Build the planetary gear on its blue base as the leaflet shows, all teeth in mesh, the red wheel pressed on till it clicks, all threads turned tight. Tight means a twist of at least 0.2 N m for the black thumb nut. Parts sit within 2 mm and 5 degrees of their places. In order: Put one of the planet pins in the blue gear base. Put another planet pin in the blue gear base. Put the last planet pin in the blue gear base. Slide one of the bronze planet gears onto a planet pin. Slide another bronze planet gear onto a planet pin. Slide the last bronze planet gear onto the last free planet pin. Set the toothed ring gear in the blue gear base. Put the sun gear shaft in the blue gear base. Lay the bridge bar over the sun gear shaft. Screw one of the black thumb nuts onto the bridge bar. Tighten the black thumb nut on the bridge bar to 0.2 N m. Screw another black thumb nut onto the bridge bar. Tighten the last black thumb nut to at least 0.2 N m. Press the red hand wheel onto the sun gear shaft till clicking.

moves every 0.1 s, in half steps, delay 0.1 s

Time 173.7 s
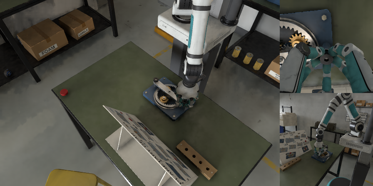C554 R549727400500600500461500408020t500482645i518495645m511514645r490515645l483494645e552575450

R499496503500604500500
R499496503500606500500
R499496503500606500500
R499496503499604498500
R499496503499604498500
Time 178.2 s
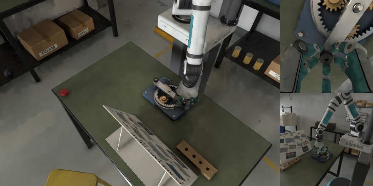C554 R549727400501600500592499539035t500474647i524492647m515521647r485521647l476492646e552575450

R499498503498394501500t500506500i495501500m497496500r503496500l505502501
R499498503498406501500t500506500m497496500r503496500l505502500
R501498504500444500500t500506500i495501500m497496500r503495500l506502500
R501498504500480500500t500505500i495502500m497496500r502498500l506502500
Rt500503499i498501499m499498499r502498499l502501499
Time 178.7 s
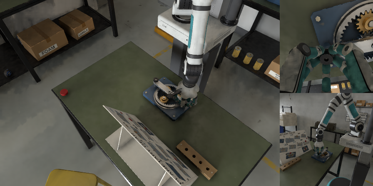C554 R549727400500600500541500591025t500480648i520493647m512517647r487517647l481494647e552575450

Rt500515491i482506489m489484489r512484489l518506488
R499500504500510500500t500524484i470509478m481474478r519474478l530510477
R499498504500548500500t500528480i466511472m478470471r522470471l535512471
R499496504500586500500t500530478i463511468m476468467r524468467l537512467
R499496504500604500500m476468466l537512467
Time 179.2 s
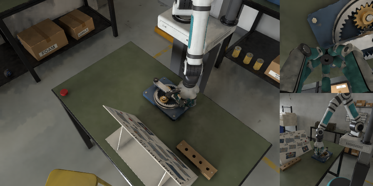C554 R549727400500600500561500579021t500483646i518495645m512515646r488515646l483495646e552575450

R499496504500606500500i463511468
R501496504500606500500r525469467
R501496504500606500500
R501496504500606500500
R501496504500606500500
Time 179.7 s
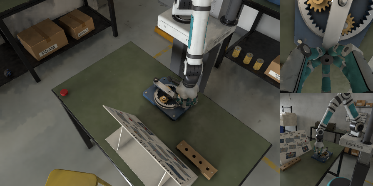C554 R549727400500600500600500494021t500483646i518495645m512515646r488515646l483495645e552575450

R501496504500604500500
R501496502499604498500
R501496502499606498500i462510468m475468466l537511468
R501496502500606500500
R501496502500604500500
